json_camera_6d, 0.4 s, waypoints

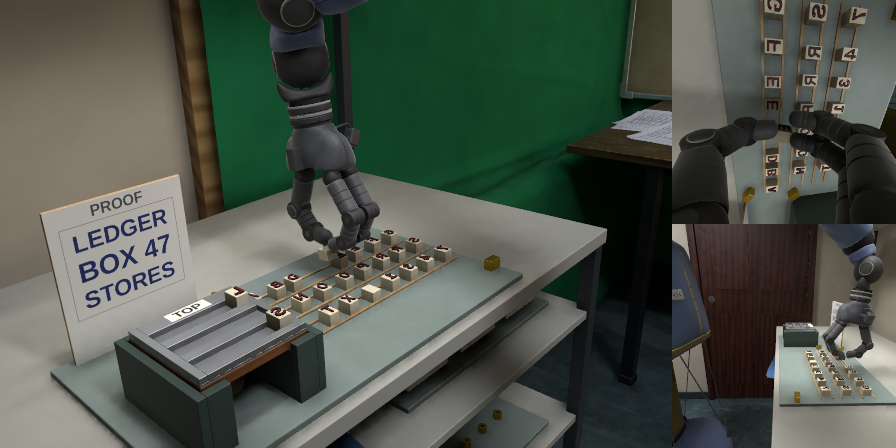R -1 30 923, 17 95 26, 68 8 -73, 13, tips 0 -19 159, 15 15 159, -15 18 160. Base. Camera 421, -5 -93 -37
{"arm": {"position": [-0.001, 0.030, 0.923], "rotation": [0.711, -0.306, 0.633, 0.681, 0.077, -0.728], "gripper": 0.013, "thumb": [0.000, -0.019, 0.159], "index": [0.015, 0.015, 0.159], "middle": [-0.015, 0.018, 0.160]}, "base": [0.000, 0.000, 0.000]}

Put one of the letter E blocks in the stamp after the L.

{"arm": {"position": [0.106, 0.004, 0.850], "rotation": [0.563, -0.346, 0.750, 0.803, 0.016, -0.595], "gripper": 0.000, "thumb": [0.000, -0.017, 0.157], "index": [0.015, 0.015, 0.159], "middle": [-0.015, 0.015, 0.159]}, "base": [0.000, 0.000, 0.000]}
